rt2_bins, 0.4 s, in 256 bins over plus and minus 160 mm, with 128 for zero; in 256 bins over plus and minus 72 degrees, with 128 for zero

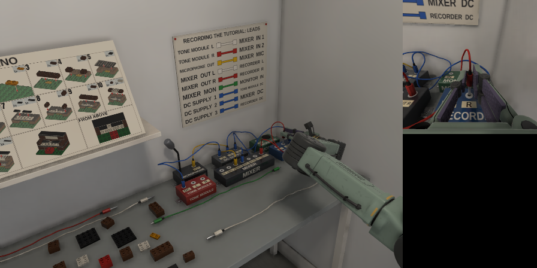R 843 -489 102, 97 -21 -8, -21 -98 3, 13. Base. Camera 226 595 706, 66 -61 -43, -70 -71 -8

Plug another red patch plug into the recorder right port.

0 128 128 121 128 128 128 240 128 128 128
